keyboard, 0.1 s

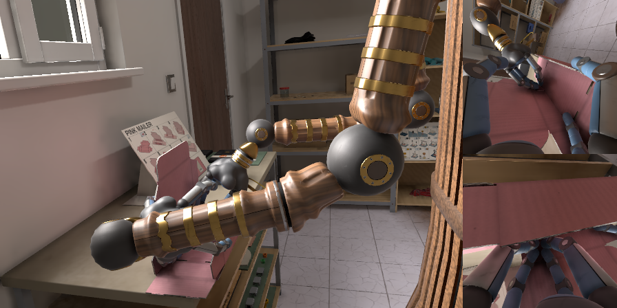R -116 414 940, -65 76 -11, -63 -61 -48, 13, tips 0 -16 179, 16 0 179, 1 17 179, -15 0 179. L -118 359 776, 32 31 90, 78 44 -44, 170, tips 0 95 179, 94 0 179, 0 -95 178, -94 0 179. Base. Camera 454, -2 25 97, 100 8 0

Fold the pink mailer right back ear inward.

R> middle -2 0 1 L> x3
